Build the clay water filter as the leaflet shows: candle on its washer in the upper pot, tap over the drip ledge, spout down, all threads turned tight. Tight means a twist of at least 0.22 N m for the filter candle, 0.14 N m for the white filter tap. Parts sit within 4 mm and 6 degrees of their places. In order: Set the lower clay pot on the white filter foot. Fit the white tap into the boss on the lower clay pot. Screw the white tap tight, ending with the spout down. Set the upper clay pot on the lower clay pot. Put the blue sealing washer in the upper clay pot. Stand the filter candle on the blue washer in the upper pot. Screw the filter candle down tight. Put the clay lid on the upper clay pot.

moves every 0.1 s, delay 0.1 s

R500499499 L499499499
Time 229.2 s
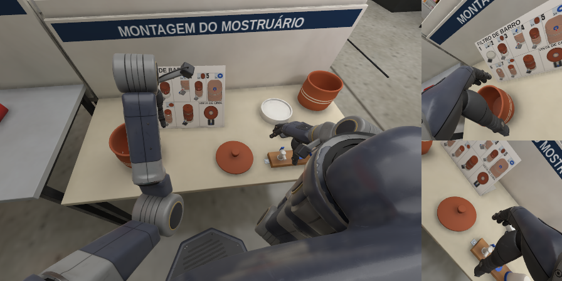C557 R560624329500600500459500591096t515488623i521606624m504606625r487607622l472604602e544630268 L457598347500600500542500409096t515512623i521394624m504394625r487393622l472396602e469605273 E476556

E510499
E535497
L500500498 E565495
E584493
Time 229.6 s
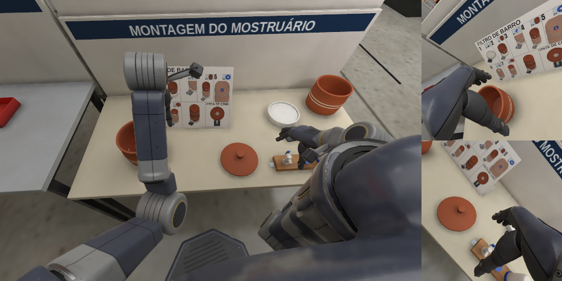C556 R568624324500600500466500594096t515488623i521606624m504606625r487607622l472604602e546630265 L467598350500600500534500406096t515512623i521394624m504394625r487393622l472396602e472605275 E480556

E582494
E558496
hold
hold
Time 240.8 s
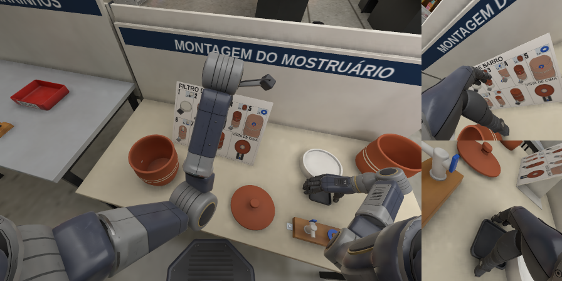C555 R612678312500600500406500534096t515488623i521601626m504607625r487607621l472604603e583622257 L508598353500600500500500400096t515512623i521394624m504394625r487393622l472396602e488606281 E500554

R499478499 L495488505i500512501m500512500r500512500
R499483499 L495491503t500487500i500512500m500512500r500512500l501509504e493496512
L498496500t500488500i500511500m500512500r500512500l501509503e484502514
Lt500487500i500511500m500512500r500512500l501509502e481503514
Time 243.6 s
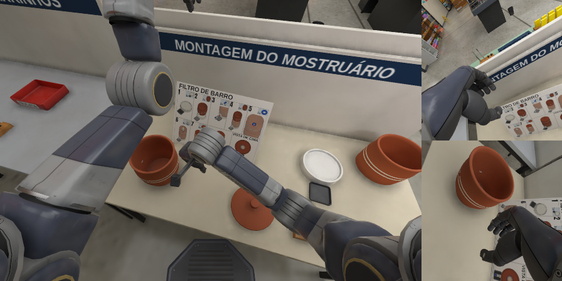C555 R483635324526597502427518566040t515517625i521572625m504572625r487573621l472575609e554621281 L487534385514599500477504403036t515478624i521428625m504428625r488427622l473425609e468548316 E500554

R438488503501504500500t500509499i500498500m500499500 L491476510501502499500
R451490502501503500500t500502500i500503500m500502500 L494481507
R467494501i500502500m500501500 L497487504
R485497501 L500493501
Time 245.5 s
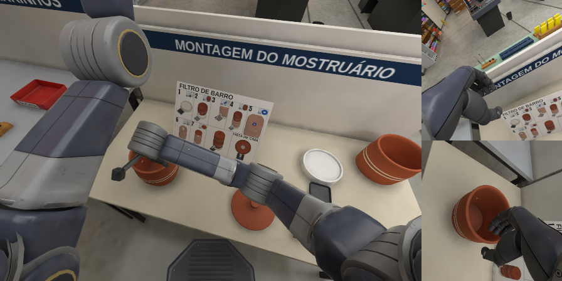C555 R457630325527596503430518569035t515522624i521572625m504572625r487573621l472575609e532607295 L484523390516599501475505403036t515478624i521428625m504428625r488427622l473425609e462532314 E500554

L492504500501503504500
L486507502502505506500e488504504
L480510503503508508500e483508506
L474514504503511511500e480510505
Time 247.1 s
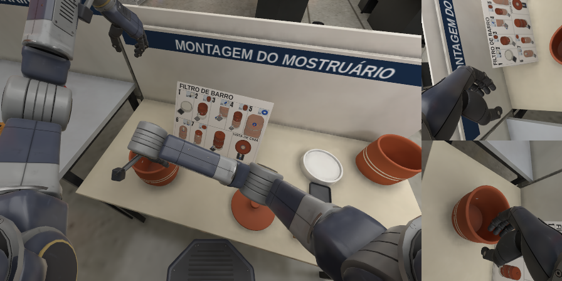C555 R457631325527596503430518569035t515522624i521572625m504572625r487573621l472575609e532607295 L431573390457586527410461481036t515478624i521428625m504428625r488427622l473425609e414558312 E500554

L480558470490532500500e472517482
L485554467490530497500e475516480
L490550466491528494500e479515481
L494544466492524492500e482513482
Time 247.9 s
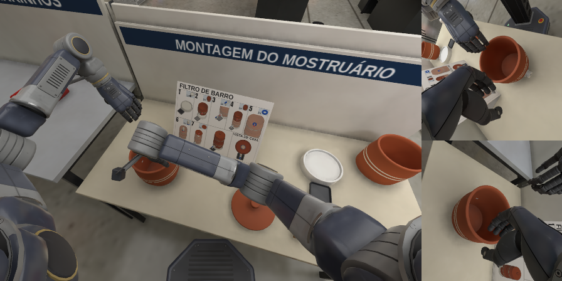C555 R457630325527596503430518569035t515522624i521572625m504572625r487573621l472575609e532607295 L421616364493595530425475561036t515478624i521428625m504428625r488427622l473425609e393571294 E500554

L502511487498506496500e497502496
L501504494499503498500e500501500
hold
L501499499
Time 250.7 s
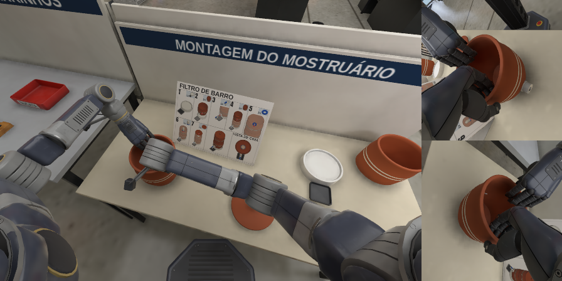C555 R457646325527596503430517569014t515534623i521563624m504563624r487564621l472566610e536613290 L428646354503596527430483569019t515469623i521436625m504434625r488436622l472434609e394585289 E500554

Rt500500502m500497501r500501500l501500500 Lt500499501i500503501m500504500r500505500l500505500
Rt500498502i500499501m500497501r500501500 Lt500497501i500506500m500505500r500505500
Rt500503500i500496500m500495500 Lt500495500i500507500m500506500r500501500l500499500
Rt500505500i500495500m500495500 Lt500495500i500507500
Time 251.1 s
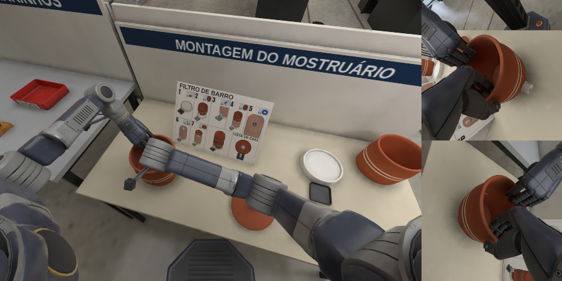C555 R457646325527596503430517569011t515534624i521562625m504560625r487563622l473565610e536613290 L428646354503596527430483570012t515467625i521440626m504439625r488440622l472438609e394585289 E500554

Ri500495500m500499500 Lt500494500i500507500m500505500
Rt500504500i500501500m500500499 Lt500495500i500503499m500506500
Lt500495498i500506498m500502499r500502499l500501500
Rt501511496i500493498m500494498r500498499l500499499 Lt501484493i499512495m500505497r500503499
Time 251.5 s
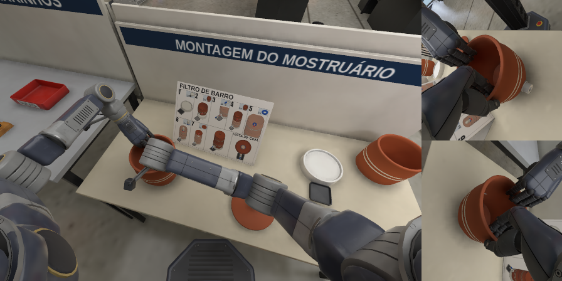C555 R457646325527596503430517569005t515539625i521560626m504559626r487563622l473565610e536613290 L428646354503596527430483570004t515463625i521444627m504443627r488439622l472435609e394585289 E500554

Rt502521491i499485495m500491497r500497499l500498499 Lt503473487i499518492m500507495r500504499l500502500
Rt504528485i499482493m501488495r500495498 Lt504470485i498519491m500509495
Rt503527486 Lr501504499l500502500
Lt503471486i494518492
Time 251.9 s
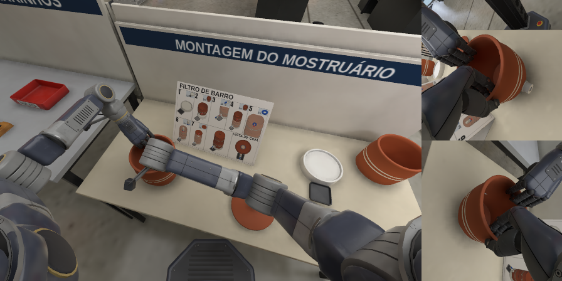C555 R457646325527596503430517569002t515541624i521558625m504557625r487562621l473564609e536613290 L428646354503596527430483570001t517462624i527446626m504444625r487441622l473437609e394585289 E500554

Lm501507497l500502500
Rm500490496r501497499
R501498499 L501497500
R502490499 L502490500
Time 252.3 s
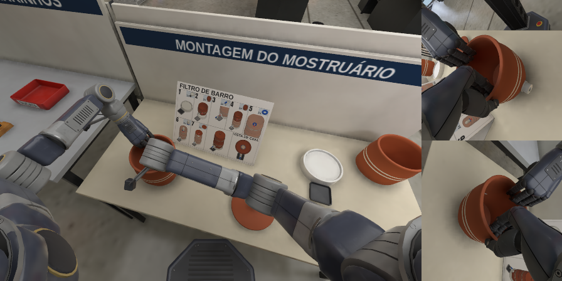C555 R457646325527596503430517569001t515541624i521558625m504557625r487562621l473564609e536613290 L428646354503596527430483570002t515461624i520445626m504444625r488441622l473437610e394585289 E500554

R505482499500499500500 L503481499500498500500
R516479500501494500500 L510478495500493500500
R530480501501488500500e525504502 L519478488501487501500e492499490
R543483503500483500500e537508497 L528482483501482501500e491504485
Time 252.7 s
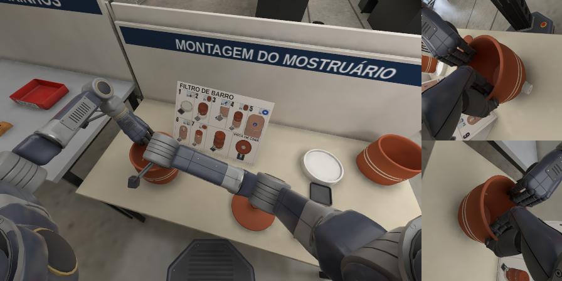C555 R462640326527596505425517564001t515541623i521558625m504557626r488562621l473564609e538613290 L431641352501597526426483565002t515461624i520445626m504444625r488441622l473437610e393584287 E500554

R550486505500479500500e540510491 L534486481500478500500e493509484
R552489507500478500500e538509488 L537489480500476500500e496511485
R551490508500478500500e534506488 L538488480501476500500e497510486
R549489508500478499500e530503491 L539488479501477500500e499508490
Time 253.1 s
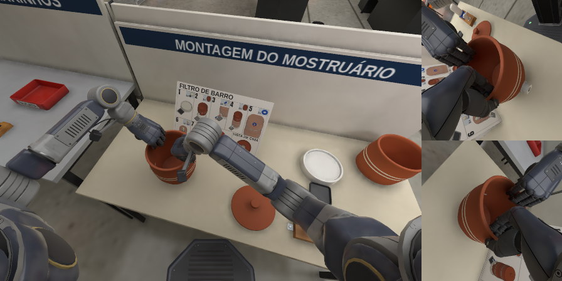C555 R483635329523596513409516538001t515541623i521558625m504557626r488562621l473564609e555618287 L445636345492596525409482538002t515461624i520445626m504444625r488441622l473438610e389588280 E500554

R548489508500478499500e527500494 L540488478500477499500e501507495
R547489509500478499500e525497497 L542488478500476499500t505471486l499503499e504507500
R546489509500478499500e523494500 L543489478501476500500e507506506
R544489509500478499500 L545489478501476500500e511505513
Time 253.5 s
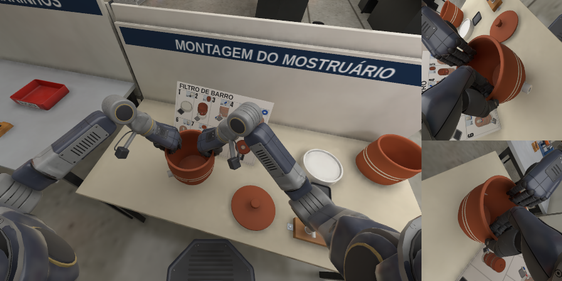C555 R503632334517596520402517505001t515541623i521558625m504557626r488562621l473564609e567618283 L462632336484596521402483505002t515461624i520445626m504444625r488441622l472438609e390591278 E500554

R543490509500477500500 L546488478500476500500e517505520
R541489510500477500500 L547488479500477500500e524505527
R540489509500478499500 L548488479501477500500e532504532
R538490508500478499500 L550489479501476500500e542504537
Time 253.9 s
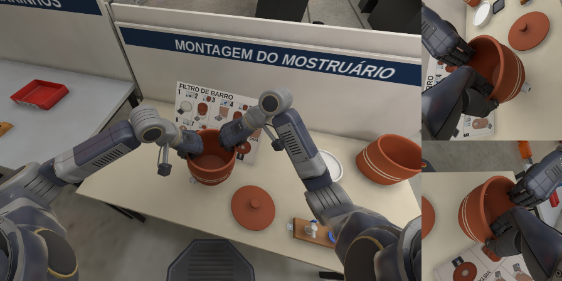C555 R521628339509596525406517470001t515541623i521558625m504557626r488562621l473564609e576614284 L482628327477596515406482472002t515462624i520445626m504444625r488441622l472438609e397593286 E500554

R536490508500478500500e525478512 L550489480500476500500e549502537
R532490506500480500500e528474511 L545490482500479499500e551500532
R526491505500484499500e524476509 L539491485501482499500e549498525
R518492503500488499500e516481507 L529493489501486500500e539498518
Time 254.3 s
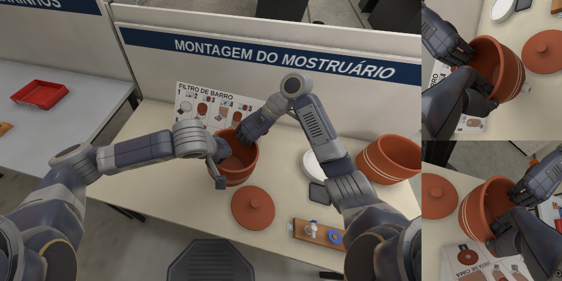C555 R536625343501596527420517442001t515541623i521558625m504557626r488562621l473564609e585606288 L502625319474596507419482444002t515462624i520445626m504444625r488441622l472438609e417595301 E500554

R512494501500492500500i499483493m501489495l499500500e511487505 L519494492500490500500e528497511
R505496499501496500500e506493502 L508495495
L501497498500498500500
Lt506471486r499504499
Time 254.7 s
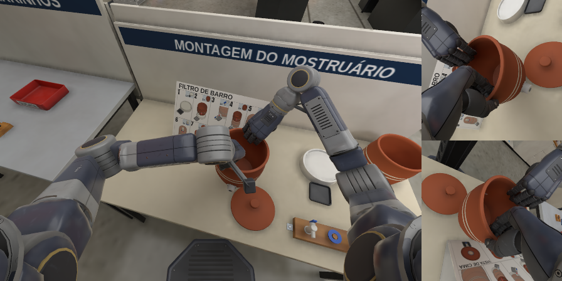C555 R540623344498596527427517434001t515541624i520558625m505557626r488562621l473564609e591600290 L510623316473596504426482435002t515462624i520446626m504444625r488441622l472438609e430594307 E500554

R498497499
hold
hold
L498497498
L497498498
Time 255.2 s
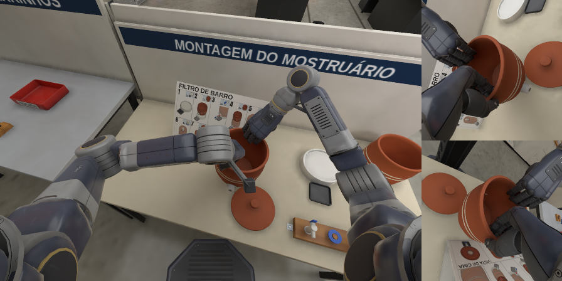C555 R540623344498596527427517434001t515541624i520558625m505557626r488562621l473564609e591600290 L510624317473596504426482435002t515462624i520446626m504444625r487441622l472438609e430594307 E500554

hold
hold
hold
B500498500
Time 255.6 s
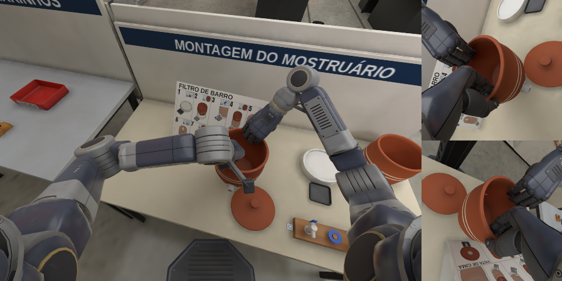C555 R540623344498596527427517434001t515541623i520558625m505557626r488562621l473564609e591600290 L509624317474596504426482435002t515462624i520446626m504444625r487441622l472438609e429594306 E500554

Rt503526487l501499500 B499493500
B497484500
Lt507471486m501506497r501505498l499502500 B496475500
B494466500
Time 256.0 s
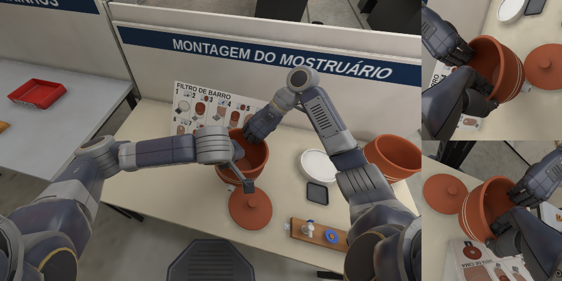C555 R540623344498596527427517434001t515541623i520558625m505557626r488562621l474563609e591600290 L510624316474596504426483435002t515462624i520446626m504444625r487441622l472438609e430594306 E500554

R505498498500501500500 B493459500
B492452500
B491447500
B490443500
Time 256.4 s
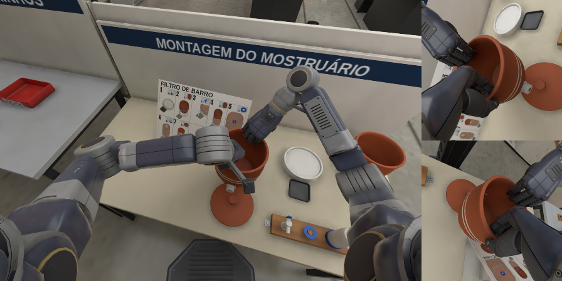C555 R540623344498596527427517434001t515541624i520558625m505557626r488562621l474563609e588600291 L509624316474596504426483435002t515462624i520446626m505444625r487441622l472438609e427594307 E500554

R502497498 B490440500
B490438500
B490437500
L499497499 B489437500
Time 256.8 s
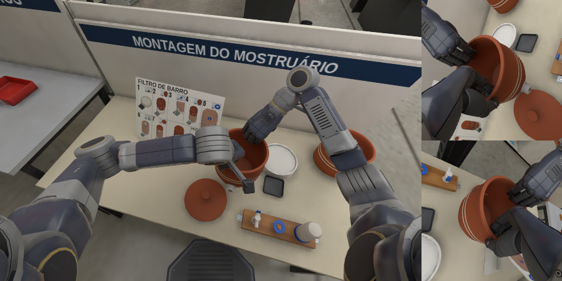C555 R540623344498596527427517434001t515541623i520558625m505557626r488562621l474563609e587600291 L509624316473596504426482435002t515462624i520446626m505444625r487441622l472438609e426594307 E500554

Rm499489494r500498500l499500500 B490439500
B490443500
B491447500
B492452500
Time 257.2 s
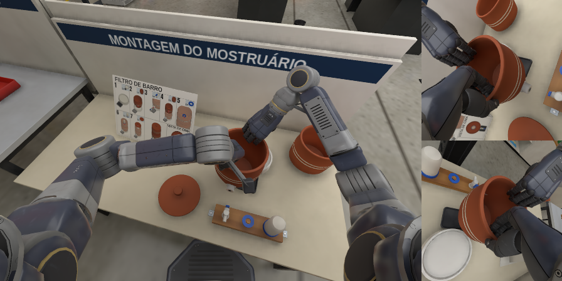C555 R540623344498596527427517434001t515541623i520558625m503557626r488562621l473564609e587600291 L509624317473596504426482435002t515462624i520445626m505444625r487441622l472438609e426594307 E500554

B493459500
B494466500
B496474500
B497482500
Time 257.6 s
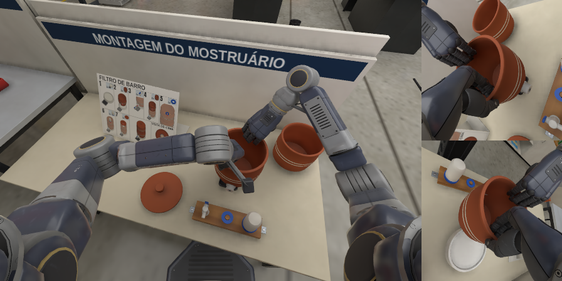C555 R539623344498596527427517434001t515541623i520558625m503557626r488562621l473564609e588600291 L509624317473596504426482435002t515462624i520446626m505444625r487441622l472438609e427594307 E500554

B498491500
hold
Lm500506498l499503499
hold
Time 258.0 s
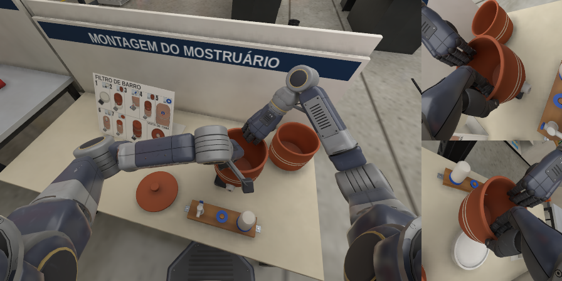C555 R539623344498596527427517434001t515541623i520558625m503557626r488562621l473564609e590600290 L509624317473596504426482435002t515462624i520446626m505444625r487441622l472438609e428594306 E500554

hold
hold
R501499504500500500500e502492505 L501499505500500500500
R500500512e504485510 L500501512
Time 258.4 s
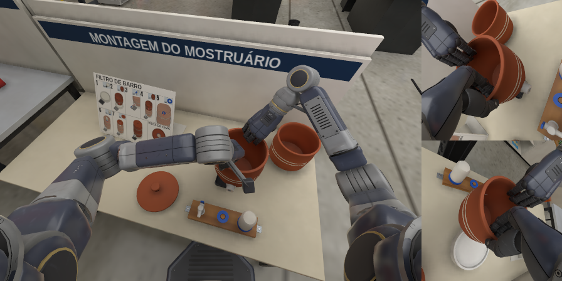C555 R540623344498596527427517434001t515541623i520558625m503557626r488562621l473564609e591600290 L509624317473596504426482435002t515462624i520446626m505444625r487442622l472438609e429594306 E500554

R499502520e500484514 L500503520
R500505526500500499500e493486517 L500505526
R501507532e487485521 L501506533500499499500
R502507537500500499500e483481524 L502507537500498499500
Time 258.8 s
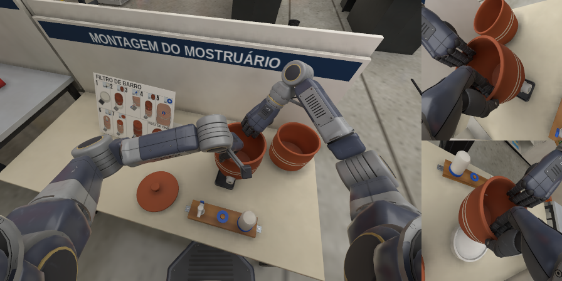C555 R540626354498597526427516433001t515541624i520558625m503557626r488561621l473564609e590594296 L510627327474596504426482436002t515462624i520446626m505444625r487442622l472439609e428593306 E500554

R502506536e481479525 L502507536500498499500
R502506532e480480522 L502506532500499499500
R502505524 L501505525
R501504516 L500505517
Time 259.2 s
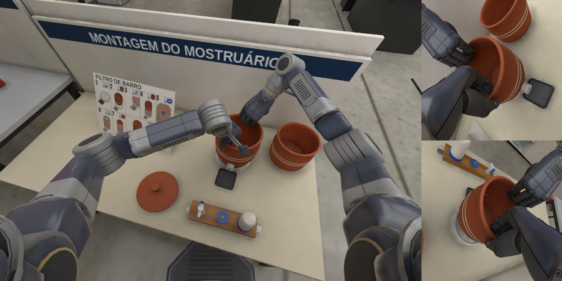C555 R541631370499597525428516433002t515541624i520557625m503557626r488561621l473564609e582586305 L511631342474597502426482435002t515462624i520446626m505444625r487442622l472439609e429592307 E500554

R500505508500500499500 L500506508
R500505501 L500506502
R500503498t503526488r500497499 L500503498500499500500
hold
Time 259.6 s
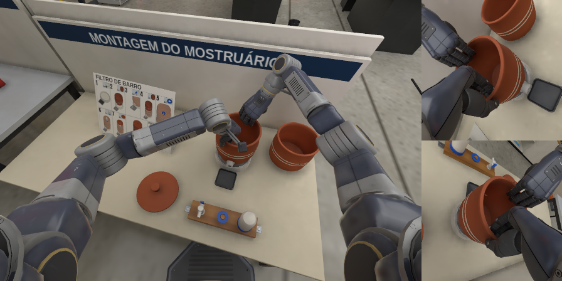C555 R542635374499597524428516433001t515541624i520558625m503557625r488561621l473564609e577583309 L511635346475597502426482435002t515462624i520446626m505444625r487442622l472439609e430593307 E500554

hold
hold
R498498498 L497498499
R497500498 L496500499
R498502497 L497502498
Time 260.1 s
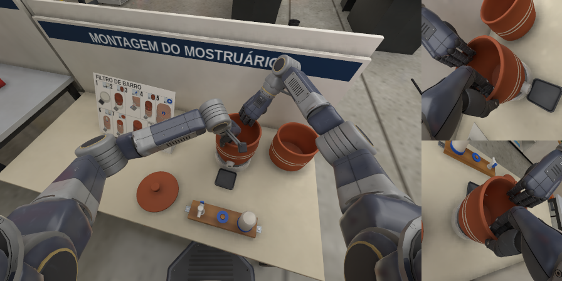C555 R541635374499597525428516433002t515540624i520557625m503557625r488561621l473564609e577584309 L511635346475597502426482435002t515462624i520446626m505444625r487442622l472439609e430593307 E500554

R499502497 L498503498
R499502498 L499504499
R499505499501501500500t502520492i500487495m502491496r500498500 L499505499t505478490i500514494m500504498r500503499l499502500
R500504498t501507498i500495499m501497499r500499500 L499503498500500499500t502492497i500505498m500501499r500501500l500501500
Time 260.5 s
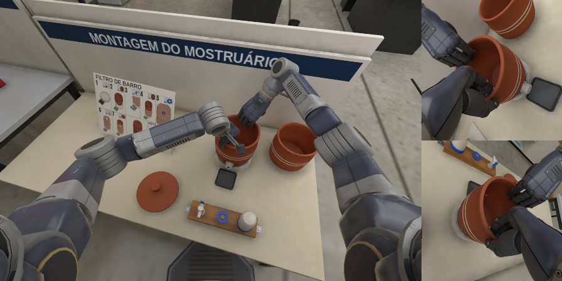C555 R541638374499597525428517433002t515540624i520557625m503557625r488561621l473564609e577585308 L510638346474597502426482435002t515462624i520446626m505444625r487442622l472439609e430595306 E500554

Rt500499500i500501500m500501500r500501500l500501500 L498501498t500501500i500499500m500499500r500499500l500499500
R500501498t500498500i500502500m499503500r500502500l500502500 Lt500502500i499498500m500498500r500498500l500497500
Rt500497500i500503500m499504500r500504500l500504500 Lt500503500i499497500m500497500r500496500
Rt500496500i500504500m499504500r500505500l500505500 Lt500504500i499496500m500496500r500495500l500497500
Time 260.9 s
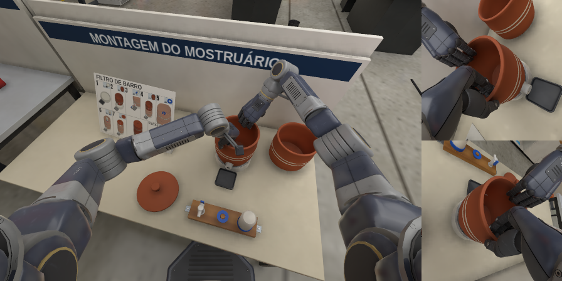C555 R541639374499597525427517433005t515538624i520559626m503558626r487562621l473564609e577585309 L510639347475597503426483435006t515464624i520444626m504443625r487441622l473437609e429595306 E500554

Rt500487500i500513500m500511500r500510500l500512500 Lt500511500i500486499m500488500r500490500l500491500
Rt500485500i500514500m501512500r500510500l500511500 Lt500513500i501486499m500487500r500490500l500489500
Ri500509500l499507500 L500499498i501488499r500492500
Ri500502500m501504500r500501500l499500500 Li501495500l500496500
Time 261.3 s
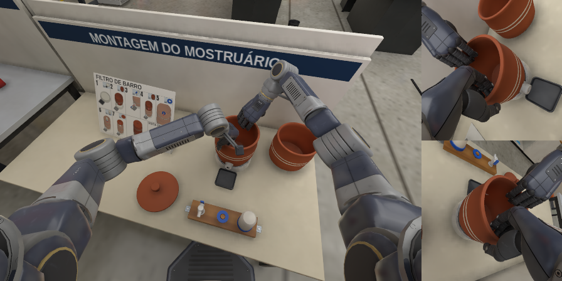C555 R541639374499597525427517433026t514528624i520570626m503568625r487571622l473575609e577585309 L510639347475597502426483435025t515473624i520433625m504433625r487431622l473429609e429596305 E500554

Rr500499500 Lr500498500
Rl500498500
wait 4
R499499498
R498498498
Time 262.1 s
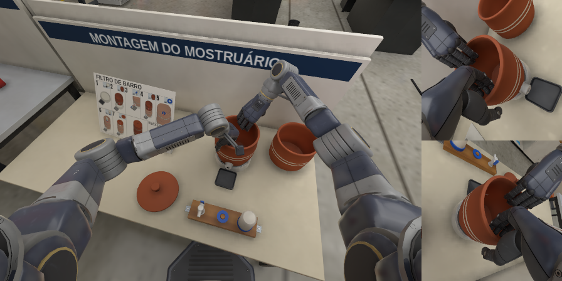C555 R541639374499597525427517433035t514522624i520572626m504572626r487573622l472575609e577585309 L510639347475597502426483435036t515479624i521428625m504428625r487427622l473425609e429596305 E500554

R498498498
hold
hold
R499487498 L500487499
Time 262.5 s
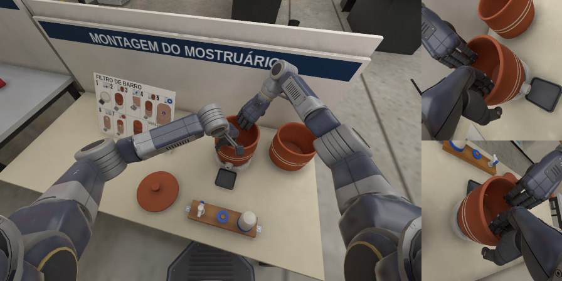C555 R541639374499597525427517433035t514522624i520572626m504572626r487573622l472575609e577586309 L510639347475597502426483435036t515479624i521428625m504428625r487427622l473425609e429596305 E500554

R499474498 L499474499
R499467498 L497467498e499484510
R498466495499501499500t501497500i501503500m500503500r500503500l500503500 L492467497500502501500e495483509
R491473486496504498500e505492501 L474473495501507502500e479490499
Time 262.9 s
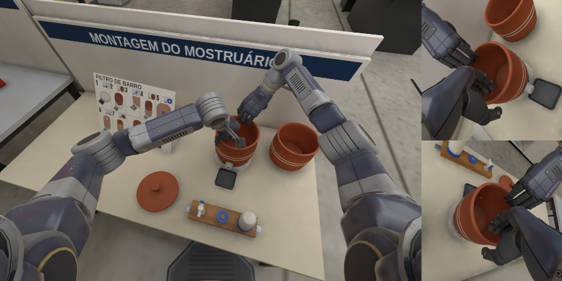C555 R540628374499597525427517433035t514522624i520572626m504572626r487573622l472575609e578583309 L510628346475597503426483435036t515479624i521428625m504428625r487427622l473425609e429591308 E500554

R483483475494507497500 L455481493501514502500e461496488
R474491463491509495500i500501500 L441487494502520503500e450498478
R467496455488511493500t500499500 L436490495503524505500e449498472
R463502450486513492500 L438492498503527505500e454496471
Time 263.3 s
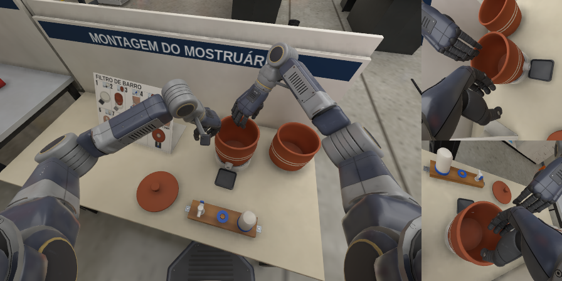C555 R532621361508599514421515440041t515519624i521575626m504575626r487576622l473578609e581584308 L489620345473595512413481454036t515479624i521428625m504428625r487427622l473425609e414589303 E500554

R462507448485514491500e494513497 L442492501503528505500
R463511448484513491500e492511498 L446492503504526506500
R464515449484513492500e488515496 L450492503505525505500
R464520449484513492500e485520494 L452492503505524505500
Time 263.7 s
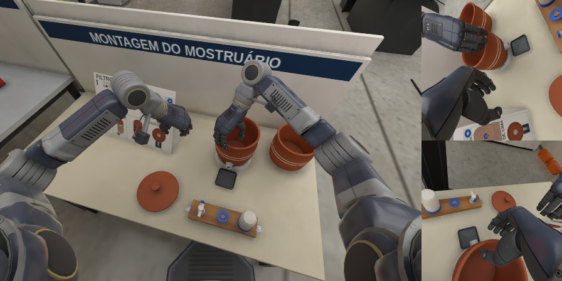C555 R516625337522597489413514454042t515518624i521575626m504575626r487576622l473578609e578590306 L464617346473592529404475491036t515479624i521428625m504428625r487427622l473425609e396586290 E500554

R465524449484512492500 L453492503505523504500
R467528450485511492500 L453493502504522504500
R469531452486511492500 L453494502504520504500
R471532453488510493500 L454495501504517503500
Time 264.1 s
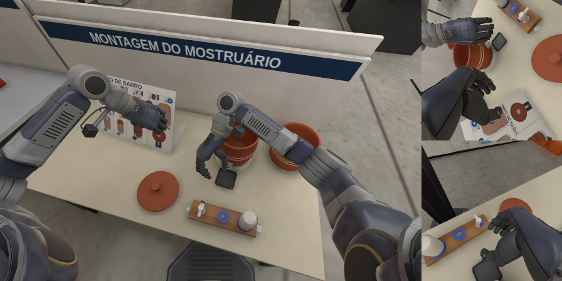C555 R501636314530588463407517466042t515518624i521575626m504575626r487576622l473578609e572600302 L443613348481588543407469522036t515479624i521428625m504428625r487427622l473425609e387584279 E500554

R473531456489509495500e487520485 L458495501503515503500
R479525465492507496500 L468496500502512502500
R486518476495504497500 L479497500501507502500
R493509488 L491498501501503501500
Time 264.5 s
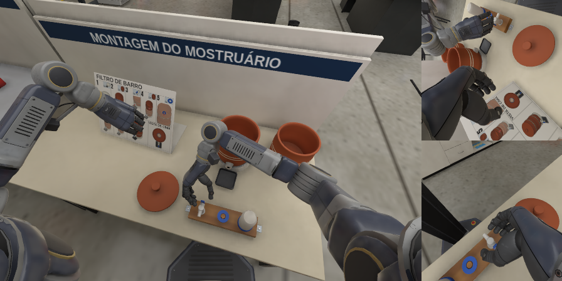C555 R491648297532578447406521474042t515518624i521575626m504575626r487576622l473578609e566609296 L427612349488586550414466539036t515479624i521428625m504428625r487427622l473425609e383583272 E500554

R499502496
L501499499
hold
hold
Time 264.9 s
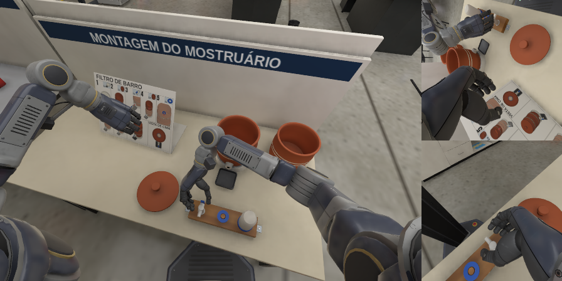C555 R489650295532578445405521475042t515518624i521575626m504575626r487576622l473578609e564610294 L425611349489585551415465540036t515479624i521428625m504428625r487427622l473425609e382583272 E500554

hold
R501500500 L502499499
R502500500 L503499499
hold
hold
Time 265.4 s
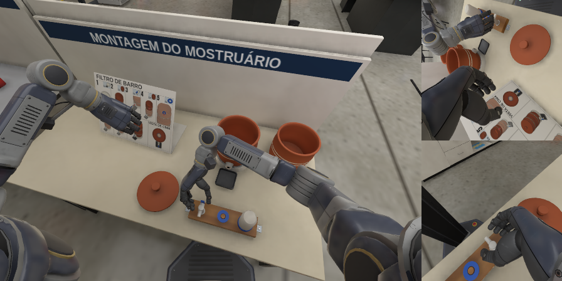C555 R490650295531578446405521475042t515518624i521575626m504575626r487576622l473578609e565610294 L426611349489585551415465540036t515479624i521428625m504428625r487427622l473425609e382583272 E500554

hold
R501510499499501501500
R502521499t500501500m500499500r500499500l500499500
R502526499499501501500
R501526499t500504500i500495500m500495500r500496500l500495500
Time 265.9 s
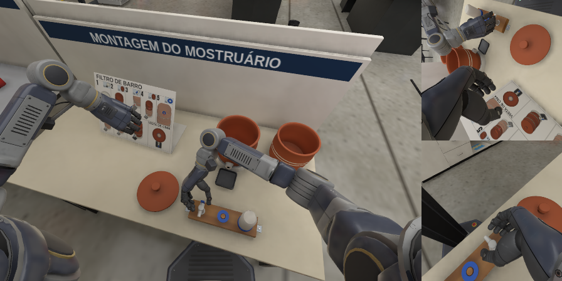C555 R490654295530577444405520475042t515518624i521575626m504575626r487576622l473578609e565612293 L426611349489585551415465540036t515479624i521428625m504428625r487427622l473425609e382583272 E500554

R501522499t500505500i500494500m500495500r500495500l500494500
R501515499
R501507499
R501502499t500507499i500496499m500497499r500499500
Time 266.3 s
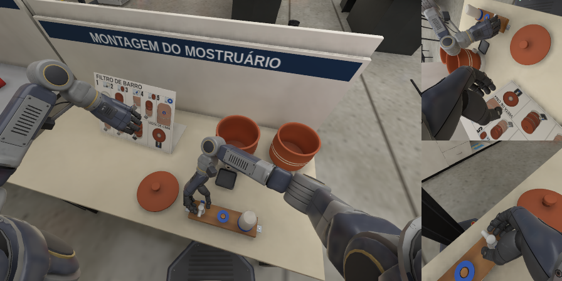C555 R490664295530577444405519476032t515523624i521570626m504570626r487571622l473572609e563614291 L426611349489585551415465540036t515479624i521428625m504428625r487427622l473425609e382583272 E500554

Rt500501500i500499500m500499500
Rt500502500i500495500m500496500r500496500l500496500
Rt500502500i500496500m500495500r500495500l500495500
Rt500503500i500495500r500495500l500495500
